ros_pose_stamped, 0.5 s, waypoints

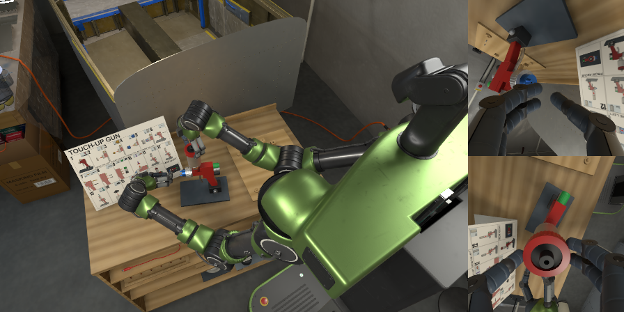R 605 225 1201, 0 0 -100, -99 -16 0, 54, tips 0 -36 145, 12 34 146, -12 36 146. L 633 344 1075, 27 -80 -54, 86 45 -25, 11, tips 0 15 146, 12 -13 146, -12 -13 147. Base. Camera -84 457 2066, 52 -32 -79, -53 -85 -1
right_pose: {position: {x: 0.6048, y: 0.2253, z: 1.2011}, orientation: {x: -0.761, y: 0.649, z: 0.000, w: 0.002}}
right_gripper: {position: 0.0535}
right_thumb: {thumb_x: 0.0000, thumb_y: -0.0358, thumb_z: 0.1449}
right_index: {index_x: 0.0115, index_y: 0.0341, index_z: 0.1462}
right_middle: {middle_x: -0.0115, middle_y: 0.0356, middle_z: 0.1463}
left_pose: {position: {x: 0.6334, y: 0.3445, z: 1.0749}, orientation: {x: 0.401, y: 0.781, z: -0.335, w: 0.343}}
left_gripper: {position: 0.0108}
left_thumb: {thumb_x: 0.0000, thumb_y: 0.0146, thumb_z: 0.1456}
left_index: {index_x: 0.0115, index_y: -0.0133, index_z: 0.1464}
left_middle: {middle_x: -0.0115, middle_y: -0.0134, middle_z: 0.1468}
base: {forward: 0.0000, left: 0.0000, turn_left: 0.000}

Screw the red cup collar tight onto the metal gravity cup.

right_pose: {position: {x: 0.6057, y: 0.2253, z: 1.2023}, orientation: {x: -0.419, y: 0.908, z: 0.002, w: 0.000}}
right_gripper: {position: 0.0378}
right_thumb: {thumb_x: 0.0000, thumb_y: -0.0248, thumb_z: 0.1429}
right_index: {index_x: 0.0115, index_y: 0.0250, index_z: 0.1453}
right_middle: {middle_x: -0.0115, middle_y: 0.0256, middle_z: 0.1452}
left_pose: {position: {x: 0.6331, y: 0.3444, z: 1.0751}, orientation: {x: 0.401, y: 0.781, z: -0.334, w: 0.343}}
left_gripper: {position: 0.0112}
left_thumb: {thumb_x: 0.0000, thumb_y: 0.0146, thumb_z: 0.1455}
left_index: {index_x: 0.0115, index_y: -0.0139, index_z: 0.1464}
left_middle: {middle_x: -0.0115, middle_y: -0.0133, middle_z: 0.1469}
